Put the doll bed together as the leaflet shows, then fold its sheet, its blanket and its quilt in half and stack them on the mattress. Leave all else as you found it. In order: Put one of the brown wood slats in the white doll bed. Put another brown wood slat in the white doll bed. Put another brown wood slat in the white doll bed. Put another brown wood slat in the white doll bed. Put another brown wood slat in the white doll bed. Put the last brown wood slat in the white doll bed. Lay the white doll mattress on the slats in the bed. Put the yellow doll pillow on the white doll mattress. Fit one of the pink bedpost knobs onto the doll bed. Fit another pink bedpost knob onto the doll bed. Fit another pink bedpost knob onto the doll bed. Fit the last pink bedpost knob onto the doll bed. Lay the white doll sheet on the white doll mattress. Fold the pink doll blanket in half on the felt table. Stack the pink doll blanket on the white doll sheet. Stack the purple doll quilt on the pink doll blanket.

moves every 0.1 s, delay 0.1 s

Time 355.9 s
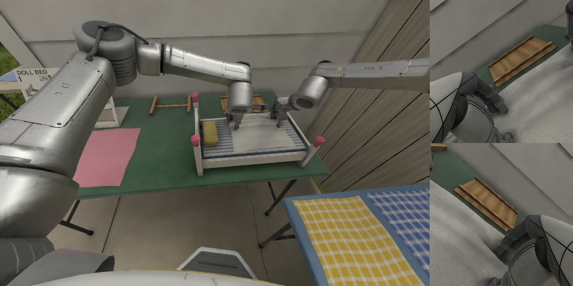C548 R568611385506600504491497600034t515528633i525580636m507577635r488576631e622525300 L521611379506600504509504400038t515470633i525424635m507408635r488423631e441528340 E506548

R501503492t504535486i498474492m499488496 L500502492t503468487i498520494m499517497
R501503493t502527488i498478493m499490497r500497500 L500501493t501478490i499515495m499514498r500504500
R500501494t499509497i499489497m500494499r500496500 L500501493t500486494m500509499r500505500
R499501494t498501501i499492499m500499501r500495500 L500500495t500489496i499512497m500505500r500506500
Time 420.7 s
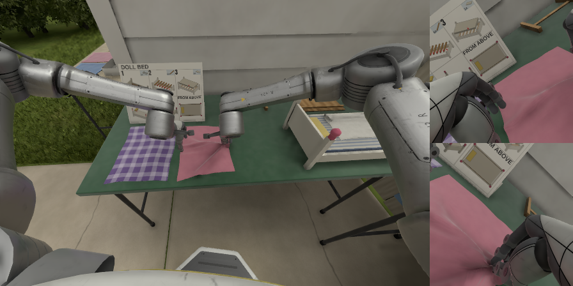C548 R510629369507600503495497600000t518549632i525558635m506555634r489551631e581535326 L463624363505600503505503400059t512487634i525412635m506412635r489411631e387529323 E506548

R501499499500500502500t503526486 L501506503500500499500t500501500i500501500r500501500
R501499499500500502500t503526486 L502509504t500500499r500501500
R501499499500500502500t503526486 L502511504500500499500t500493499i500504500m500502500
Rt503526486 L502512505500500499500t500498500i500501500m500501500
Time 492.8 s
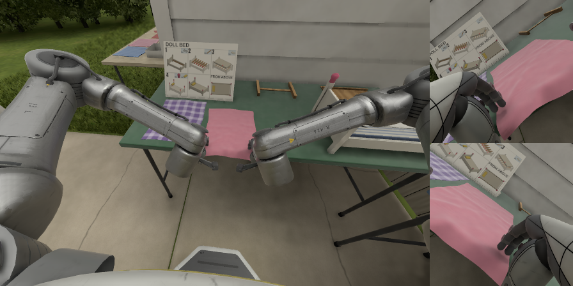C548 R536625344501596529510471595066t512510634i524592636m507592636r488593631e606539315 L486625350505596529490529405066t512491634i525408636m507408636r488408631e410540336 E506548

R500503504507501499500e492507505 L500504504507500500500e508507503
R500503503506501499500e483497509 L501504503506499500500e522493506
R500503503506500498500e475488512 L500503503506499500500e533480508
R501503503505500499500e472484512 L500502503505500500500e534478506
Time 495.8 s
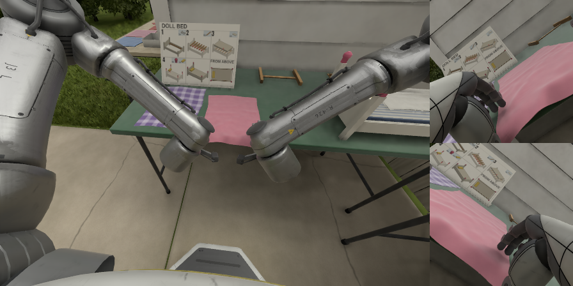C548 R537606349505589545509455589066t512510634i524592636m507592636r488593631e594515317 L486606354505589545490545411066t512491634i525408636m507408636r488408631e423514334 E506548

hold
R500500498502500500500t500502500i500498500m500497500r500497500 L500500498502499500500t500498500i500502500m500503500r500503500
R500500498503500500500i500499500m500499500r500496500 L500500498503499500500t501496500i500503500
R500500498504500499500t501513499i500493500m500496499 L500500498504500499500t500500499i500500499m500501500r500503500
R500500497505500499500t500501500i500498500m500498500 L500501497505500499500t500492499i500504499m500503499
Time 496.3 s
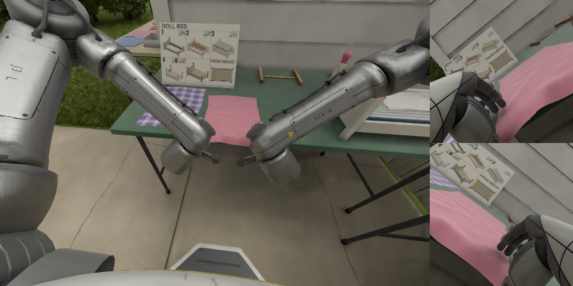C548 R537606349505588547510453588063t512511634i524591636m507590636r488590631e594516317 L486607354505588547491547412063t512489634i525410636m507410636r488410631e425515335 E506548

R499501496505500499500t500505500i500497500m500497500e490506506 L500501497505500500500t500499500i500501500m500501500e512506504
R500501497505500500500t499496500i500501500m499500500e486503507 L500501497506500500500t500496500i500503500m500502499e516503503
R500501497506500500500m500501500e484503507 L500500497506500499500t500502500i500499500m500499500e517503502
R500500497506500499500m500501500e484504507 L500500496506500499500e516503502
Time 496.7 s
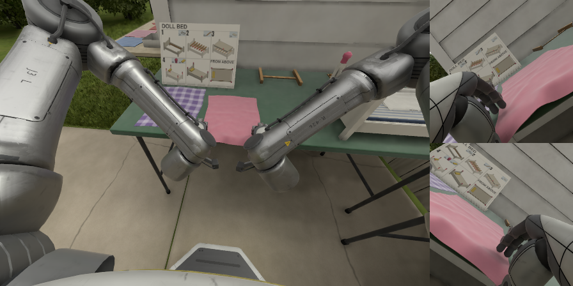C548 R537607348505585553509447584054t513516634i524587636m506587635r488589632e589518320 L486607353506584553491554416057t513485634i525412635m507412635r488411631e429517336 E506548

R500500497506501499500e483504507 L500500497506500500500e518504502
R500501497506501499500e482504507 L500501497506499500500e519504503
R500502497506500499500e479503507 L500502497506499499500e521504503
R500502497506500499500e475501507 L500502497506500499500e523503502
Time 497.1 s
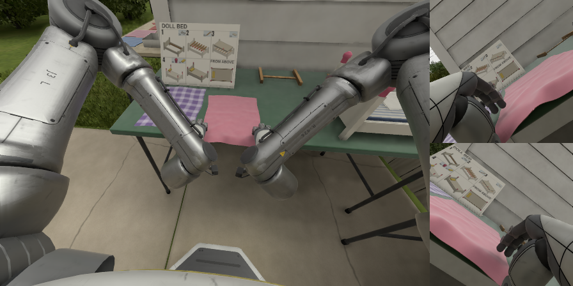C548 R537607347506579560509439579058t512513634i524588636m506588635r488589632e582519322 L486607353506579561492561421059t513487634i525412635m507411635r488411631e437518338 E506548

R500502498505500499500e471500506 L500502498506500500500e526502500
R500502498505500499500e470501505 L500502498505500500500e529502498
R500502498506501499500e472504505 L500502499506499500500e528502500
R500503498506501499500e470505504 L500503499506499500500e530506499
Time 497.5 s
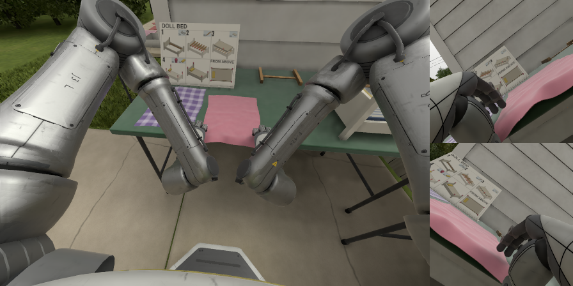C548 R537608347507574567508433574058t512513634i524588636m506588635r488589632e570519325 L486608352508574567492567426059t513487634i525412635m507411635r488411631e449519338 E506548

R499504498505500499500e451499502 L501505498505500500500e546499492
R500502499505500499500e436494497 L500502498504500500500e560494484
R501499499504501499500e450496496 L500499499504499500500e547495486
R500499499503501499500e474500497 L500498499503499500500e526500492
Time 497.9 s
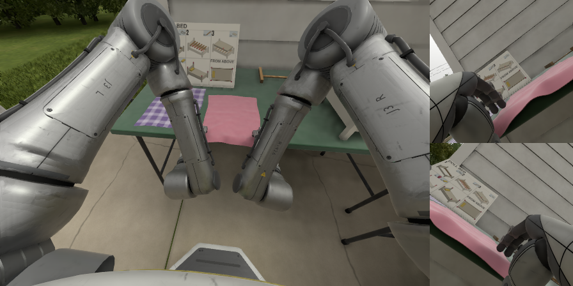C548 R537609347507569572507428569058t512513634i524588636m506588635r488589632e549519325 L486609352508569572493572431059t513487634i525412635m507411635r488411631e468519334 E506548

Re491501499 Le510501497
R500500500
L500500499
hold
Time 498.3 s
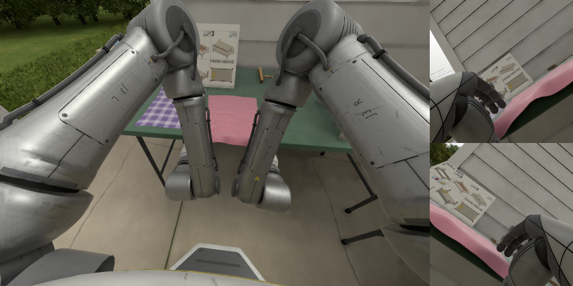C548 R537609347508566574507425566058t512513634i524588636m506588635r488589632e542519325 L486609353508567574493575434059t513487634i525412635m507411635r488411631e475519332 E506548

hold
hold
R500499501 L500499501
R500499502 L500500502
R501500504 L500500504
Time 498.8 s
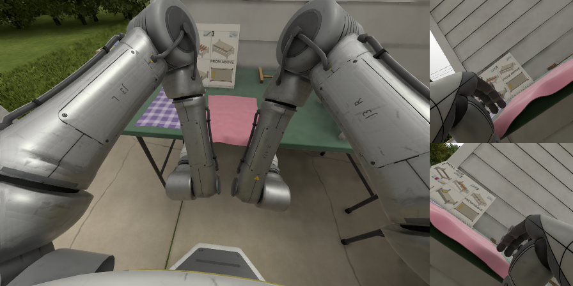C548 R537609348508566574507425566058t512513634i524588636m506588635r488589632e542519325 L486609353508567574493575434059t513487634i525412635m507411635r488411631e475519332 E506548

R501500506 L500500506
R501499507 L501499508
R501498507 L501499508
R501498506 L501499507
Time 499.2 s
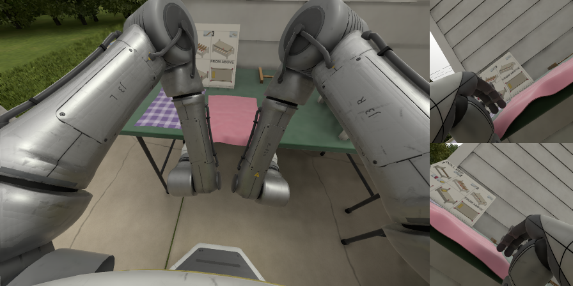C548 R538609350508566574507425566058t512513634i524588636m506588635r488589632e543518325 L486610356508567574493575434059t513487634i525412635m507411635r488411631e474518332 E506548

R500498504 L501499505
R499498502 L500498503
R500498501 L500497501
R500496500 L500496499
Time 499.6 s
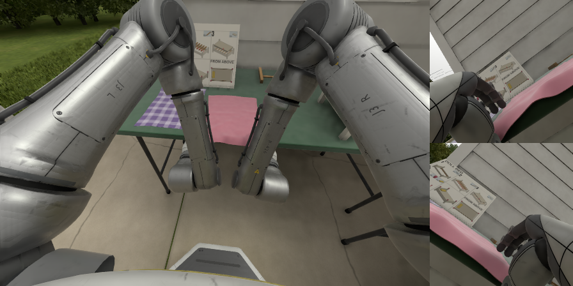C548 R538609352508566574507425566058t512513634i524588636m506588635r488589632e544517324 L486610358508567574493575434059t513487634i525412635m507411635r488411631e473517332 E506548

R500494498 L500494498
R500493497 L500493497
R499492497 L499492495
R499492497499500500500e497491496 L499492495e503492496
